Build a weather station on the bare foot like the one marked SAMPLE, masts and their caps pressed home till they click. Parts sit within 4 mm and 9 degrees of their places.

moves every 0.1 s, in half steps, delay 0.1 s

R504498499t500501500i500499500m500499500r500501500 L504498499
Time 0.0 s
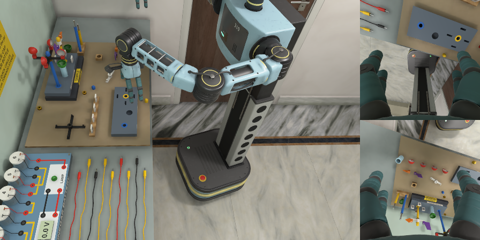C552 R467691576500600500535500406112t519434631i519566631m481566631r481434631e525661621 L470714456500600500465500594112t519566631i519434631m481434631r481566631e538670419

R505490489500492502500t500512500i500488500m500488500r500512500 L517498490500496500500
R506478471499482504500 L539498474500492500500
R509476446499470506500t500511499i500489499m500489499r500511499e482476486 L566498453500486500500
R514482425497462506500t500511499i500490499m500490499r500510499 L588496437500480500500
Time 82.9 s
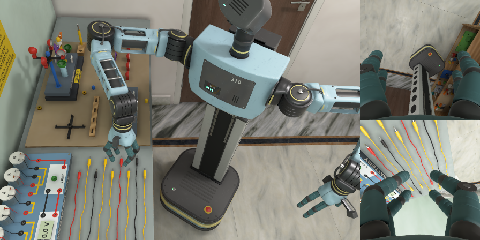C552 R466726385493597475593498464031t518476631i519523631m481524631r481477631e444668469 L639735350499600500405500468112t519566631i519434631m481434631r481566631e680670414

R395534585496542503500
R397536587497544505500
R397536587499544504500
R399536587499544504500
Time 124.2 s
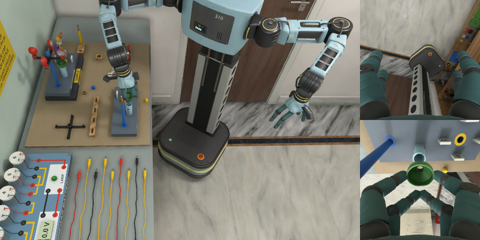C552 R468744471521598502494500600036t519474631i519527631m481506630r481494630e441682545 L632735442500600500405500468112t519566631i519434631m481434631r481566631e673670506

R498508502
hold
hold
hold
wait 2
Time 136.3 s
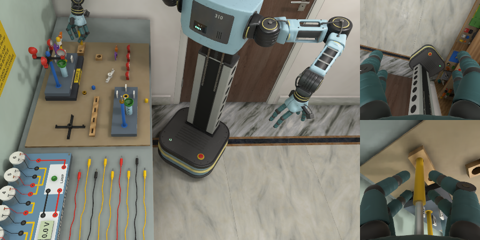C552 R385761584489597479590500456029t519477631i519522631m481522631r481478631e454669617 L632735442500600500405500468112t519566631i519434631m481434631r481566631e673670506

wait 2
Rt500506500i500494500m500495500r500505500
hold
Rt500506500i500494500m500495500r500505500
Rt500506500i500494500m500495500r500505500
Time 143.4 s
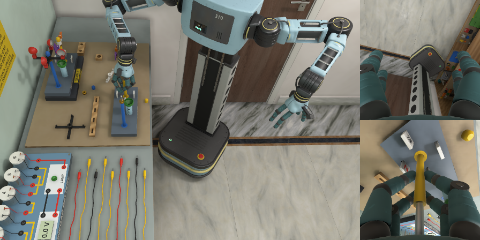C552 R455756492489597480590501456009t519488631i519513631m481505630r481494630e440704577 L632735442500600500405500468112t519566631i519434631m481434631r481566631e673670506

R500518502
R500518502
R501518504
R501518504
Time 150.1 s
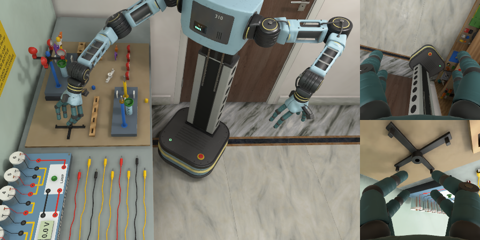C552 R399763448471583453585499447036t519474631i519526631m481526631r481474631e449709543 L632735442500600500405500468112t519566631i519434631m481434631r481566631e673670506

hold
hold
hold
hold
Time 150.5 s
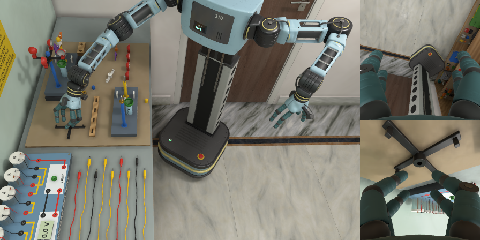C552 R398766447469582452585500447036t519474631i519526631m481526631r481474631e450709541 L632735442500600500405500468112t519566631i519434631m481434631r481566631e673670506

R501514504
R501530506
R501536506
R501532506
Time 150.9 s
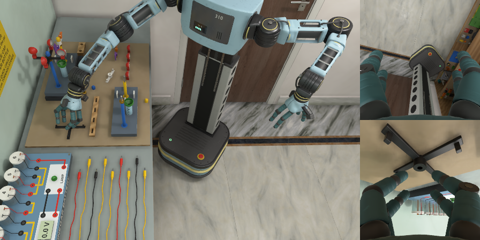C552 R398769448469582452585500447036t519474631i519526631m481526631r481474631e451710541 L632735442500600500405500468112t519566631i519434631m481434631r481566631e673670506

R503518504498500498500
hold
hold
hold
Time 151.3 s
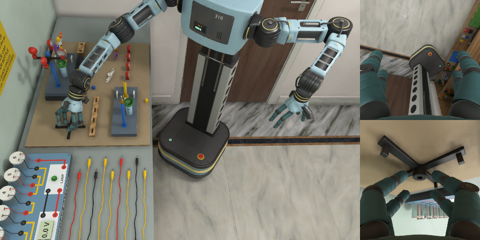C552 R398773448470582451585499447036t519474631i519526631m481526631r481474631e452711540 L632735442500600500405500468112t519566631i519434631m481434631r481566631e673670506

R500500502t500505500i500495500m500495500r500505500
hold
Rt500506500i500495500m500495500r500505500
Rt500506500i500495500m500495500r500505500
Rt500506500i500495500m500495500r500505500
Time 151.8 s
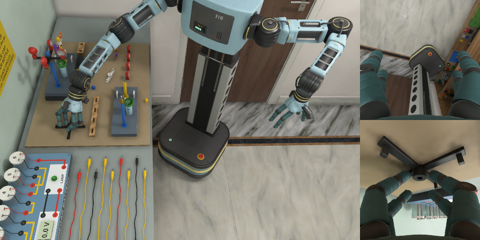C552 R398773448470582451585499447027t519479631i519522631m481522631r481478631e452711540 L632735442500600500405500468112t519566631i519434631m481434631r481566631e673670506

Rt500506500i500495500m500495500r500505500
Rt500503500i500494500m500495500r500505500
Rt500500499i500499500m500495500r500505500
Rm500495500r500505500
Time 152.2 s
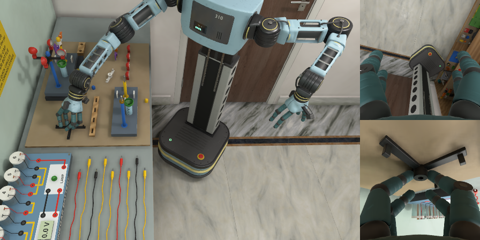C552 R398773448470582451585499447018t519484632i519518632m481516631r481484631e452711540 L632735442500600500405500468112t519566631i519434631m481434631r481566631e673670506

Ri500500499m500495500r500505500
Rm500495500r500505500
Rm500495500r500505500
Rt500499500m500495500r500505500
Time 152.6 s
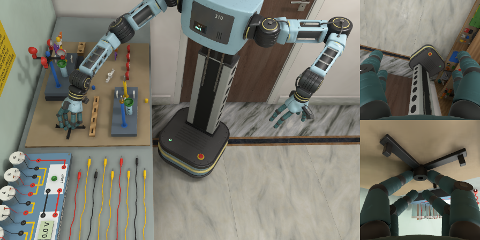C552 R398773448470582451585499447020t519483631i519519632m481510631r481490631e452711540 L632735442500600500405500468112t519566631i519434631m481434631r481566631e673670506

Rm500495500r500505500
Rt500503499i500494498m500496498r500503498
Rt500508498i500488496m500490495r500509495
Rt500511496i500483493m500485491r500515492
Rt500511496
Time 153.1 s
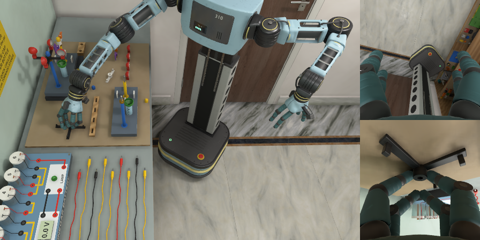C552 R398773448470582451585499447017t519484631i519517631m481506631r481494630e452711540 L632735442500600500405500468112t519566631i519434631m481434631r481566631e673670506

R501496504i500484494
R501480504i500484494
R505458505
R517428510
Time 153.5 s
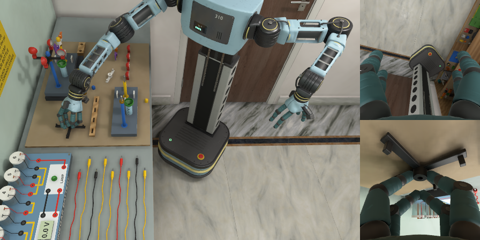C552 R398771448470582451585499447016t519484630i519516631m481505630r481494630e451711541 L632735442500600500405500468112t519566631i519434631m481434631r481566631e673670506

R534408515
R556396525500500500500
R573394532e464476563
R586398537
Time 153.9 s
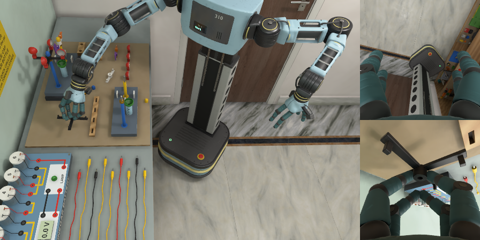C552 R404756450469582451584500446016t519484630i519516631m481505630r481494630e446709549 L632735442500600500405500468112t519566631i519434631m481434631r481566631e673670506

R594404538
R601408533
R604408524
R605408514
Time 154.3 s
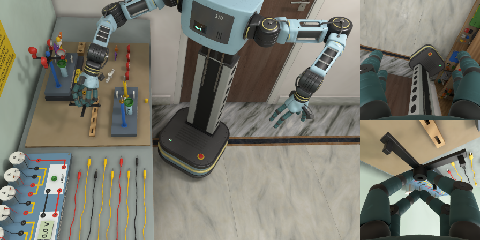C552 R420740456469581451584500446016t519484630i519516631m481505630r481494630e442705558 L632735442500600500405500468112t519566631i519434631m481434631r481566631e673670506

R605408504
R606408492
R604408482
R602412476
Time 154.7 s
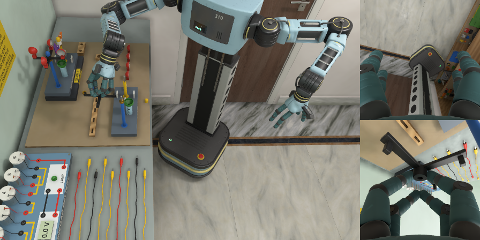C552 R437725456469582451584500446016t519484630i519516631m481505630r481494630e441703557 L632735442500600500405500468112t519566631i519434631m481434631r481566631e673670506

R595420473
R587434474
R574454478
R552486485
